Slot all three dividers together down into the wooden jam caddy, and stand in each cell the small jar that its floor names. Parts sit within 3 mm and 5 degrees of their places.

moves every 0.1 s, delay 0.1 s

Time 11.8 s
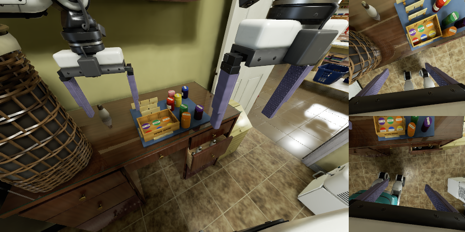C541 R535548301500600500597500526128e606496281 L449562324500600500597500525128e403499265 E486541

hold
B500500498
B500500493
B500500486
B500500479
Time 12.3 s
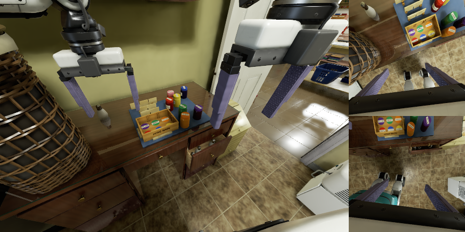C541 R535548301500600500597500526128e606496281 L449562324500600500597500525128e403499265 E486541

L501500500 B500500472
B500500465
R501500500 B500500459
B500500453
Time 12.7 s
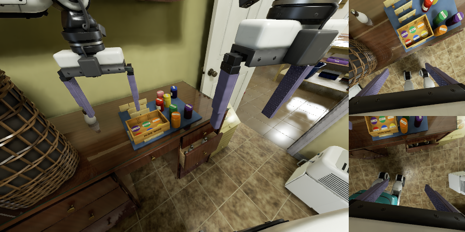C541 R535548301500600500597500525128e605496283 L449562324500600500597500525128e403499263 E486541

B500500448
B500500442
L501500501 B500500437
B500500432
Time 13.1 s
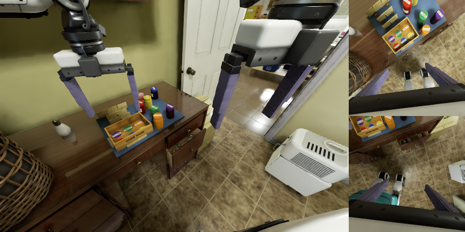C541 R535548301500600500597500526128e606496281 L449562325500600500597500525128e404499265 E486541

B500500429
B500500425
R500500499 B500500422
R501500499 B500500420
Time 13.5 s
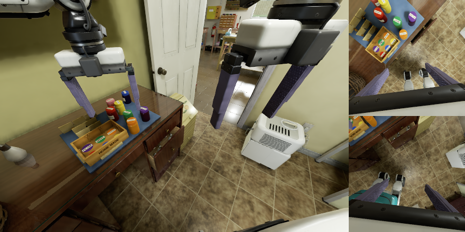C541 R535548301500600500597500526128e604496284 L450562325500600500597500525128e402499262 E486541

B500500418
B500500417
B500500416
B500500416
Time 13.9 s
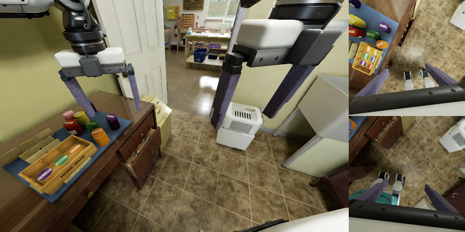C541 R536548301500600500597500526128e607496281 L450562325500600500597500525128e404499265 E486541

B500500416
B500500417
B500500419
B500500422
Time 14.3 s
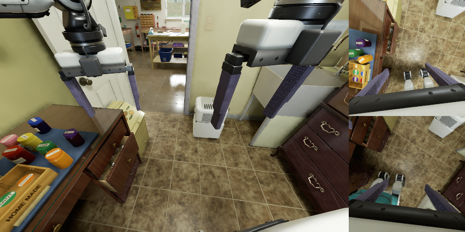C541 R536548301500600500597500526128e607496281 L450562325500600500597500525128e404499265 E486541

B500500425
B500500428
B500500432
B500500436
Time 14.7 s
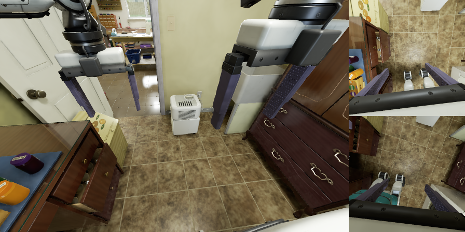C541 R536548301500600500597500526128e606496281 L450562325500600500597500525128e404499265 E486541

B500500441
R499500500 B500500446
B500500452
L499500499 B500500458
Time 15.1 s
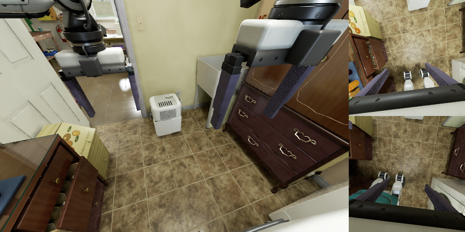C541 R535548301500600500597500526128e606496281 L450562325500600500597500525128e404499265 E486541

B500500465
B500500471
B500500477
B500500484
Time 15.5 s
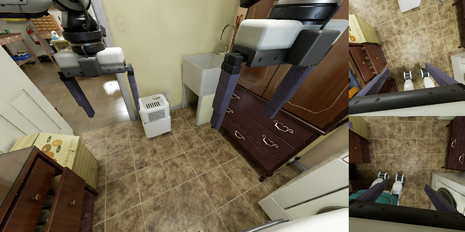C541 R535548301500600500597500526128e606496281 L449562324500600500597500525128e404499265 E486541

R499500501 L499500500 B500500492
B502500500
B507500509
B515500519
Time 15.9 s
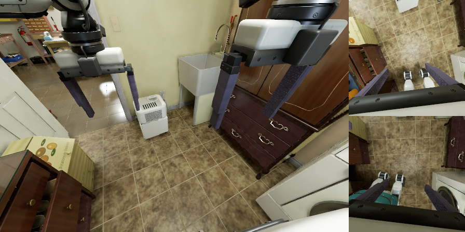C541 R535548301500600500597500526128e607496280 L449561324500600500597500525128e404499265 E486541

B525501529
L499501501 B534501539
L498501501 B541502549
R499500501 B547502557
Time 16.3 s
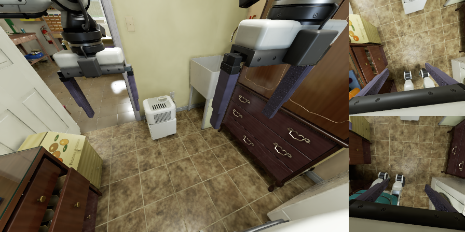C541 R535548301500600500597500526128e606496282 L449561324500600500597500525128e403499265 E486541

B553503564
B558504569
B562504574
R498500500 B565505577
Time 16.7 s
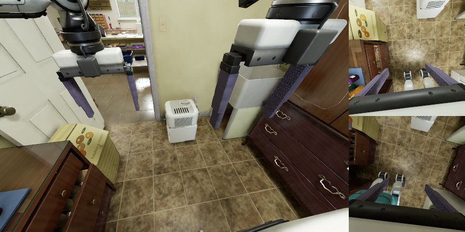C541 R535548301500600500597500526128e606496282 L449562324500600500597500525128e403499265 E486541

R499500500 L499500499 B566505579
B566505580
B565505579
B563505576
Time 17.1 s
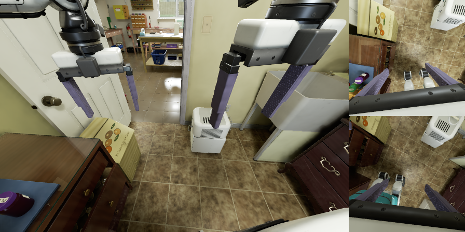C541 R535548301500600500597500526128e606496282 L449562324500600500597500525128e403499264 E486541

B559504572
B555503567
B550503560
B544502552
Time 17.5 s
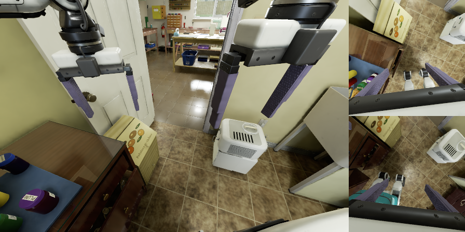C541 R535548301500600500597500526128e606496282 L449562324500600500597500525128e403499264 E486541

L500500500 B536502544
B528501534
L501499499 B520500524
B512500514
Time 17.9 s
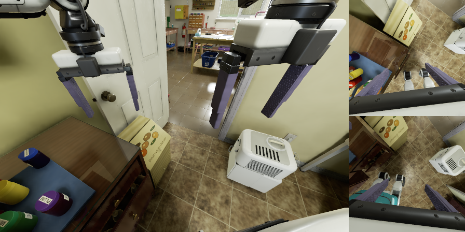C541 R535548301500600500597500526128e606496280 L449562324500600500597500525128e404499264 E486541

R502500499 L502499500
hold
hold
hold
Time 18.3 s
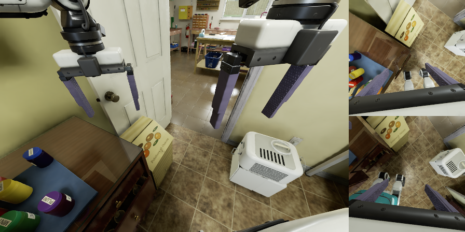C541 R535548301500600500597500526128e606496282 L449561325500600500597500525128e403499265 E486541

hold
hold
hold
R500499500 L500498500
R500493500e500493500 L500493500e500493500
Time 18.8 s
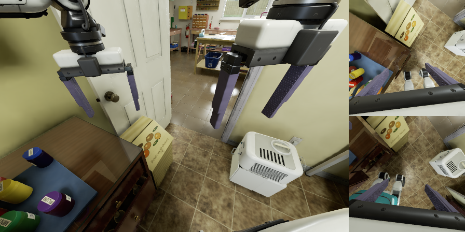C541 R535548301500600500597500525128e606496282 L449561324500600500597500525128e403499265 E486541

R500484500e500484500 L500485500e500484500
R500478500e500479500 L500478500e500479500
R500477500e500478500 L500477500e500479500
R500480500e500479500 L500479500e500479500
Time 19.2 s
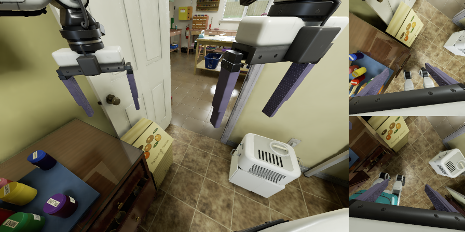C541 R535547301500600500597500526128e606496282 L449560325500600500597500525128e404499265 E486541

R500486500e501483500 L500486500e499483500
R500494500 L500494500
hold
hold
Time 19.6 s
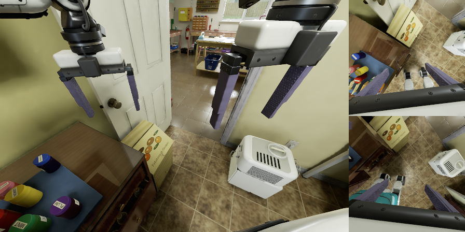C541 R535548301500600500597500525128e606496281 L449562324500600500597500525128e403499265 E486541

hold
hold
E502500
E517497
E542493
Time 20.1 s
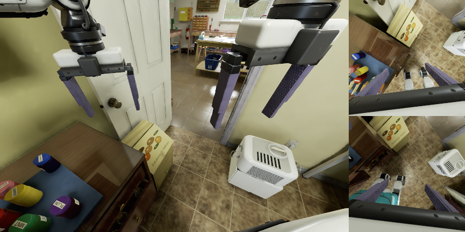C541 R536548300500600500597500524128e607496280 L451561325500600500597500524128e404499266 E487541

E575488
E606484
E631480
E648478
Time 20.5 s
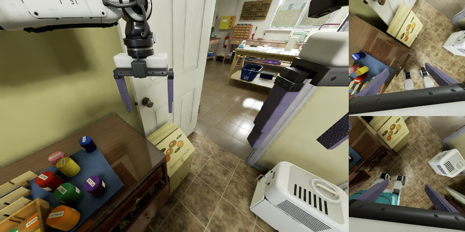C538 R560549279500600500599500485128e617497233 L491563336500600500599500485128e425500299 E509537

E655476
E653477
E640478
E618482
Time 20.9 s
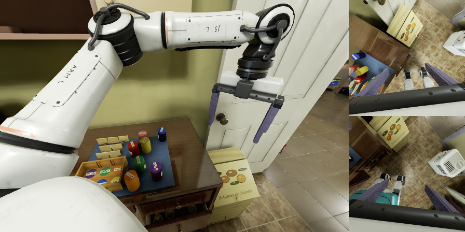C532 R577551230500600500569500427128e594499158 L557565317500600500569500427128e482502328 E547532

E588486
E553492
hold
hold
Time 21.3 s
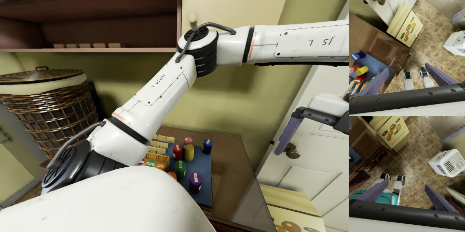C529 R573552206500600500544500410128e568500133 L580565295500600500544500410128e512503328 E565529

hold
hold
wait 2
L495503506500496500500
L488507514500492500500
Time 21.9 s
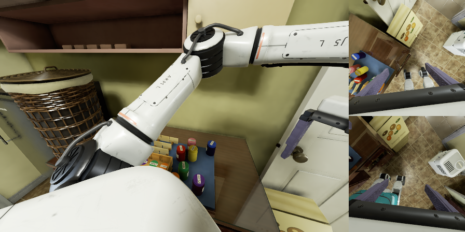C529 R573552205500600500543500410128e567500132 L580566295500600500545500411128e513503329 E565529

L481512523500487500500
L476515529500483500500
L473516533500481500500e470503524
L473516533500481500500e469504523
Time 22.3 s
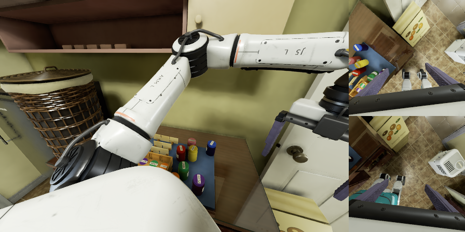C529 R573552205500600500543500410128e567500132 L571571305500600500562500421128e502505339 E565529

L473516533500481501500e469507521
L473517533500481501500e469510520
L472517533500481501500e467511519
L472517534500481500500e467511517
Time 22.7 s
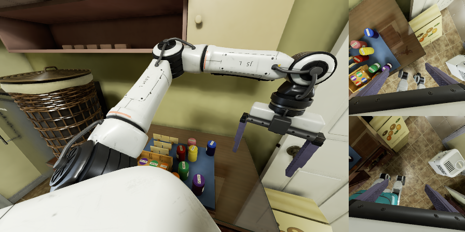C529 R573552205500600500543500410128e567500132 L558580321500600500584500445128e487509348 E565529

L473517533500481500500
L473517533500481500500
L473516533500481501500
L473516533500481501500e469525512
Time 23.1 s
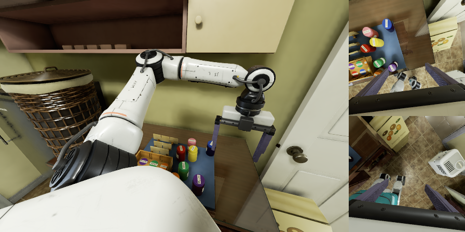C529 R573552205500600500543500410128e567500132 L547586334501600499595499468128e473516354 E565529

L473517533501481501500e469527510
L472517534501481501500e469529508
L472515534501481500500
L472515534500481500500
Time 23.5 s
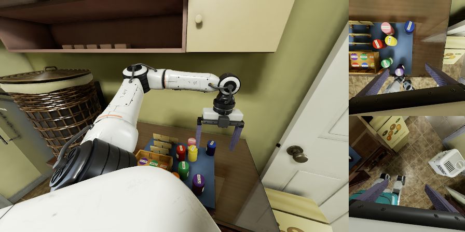C529 R573552205500600500543500410128e567500132 L535593348500600500600500497128e459528357 E565529

L472514534500481501500
L473513534501481501460
L472512534501481500460
L472512534500481500460
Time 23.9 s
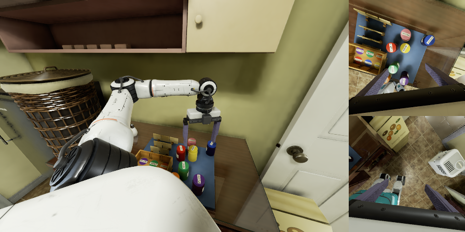C529 R573552205500600500543500410128e567500132 L521600365500600500596500529119e447537356 E565529

L472511535500480500460
L472511535501481501460
L471510534501481501460
L471509535501481500470
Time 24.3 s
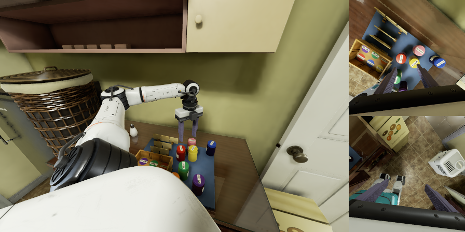C529 R573552205500600500543500410128e567500132 L510604378500600500585500553048e439544354 E565529

L471509535501481500500
L472509535500481501500
L472509535500481501500
L472509535501481500500
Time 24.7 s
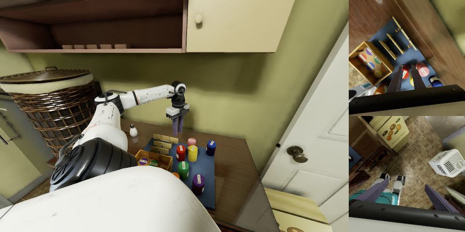C529 R573552205500600500543500410128e567500132 L498608393500600499566501575028e435547353 E565529

L471510535501480500500
L472511535501481500500
L474518532501482500500
L477526528501484500500
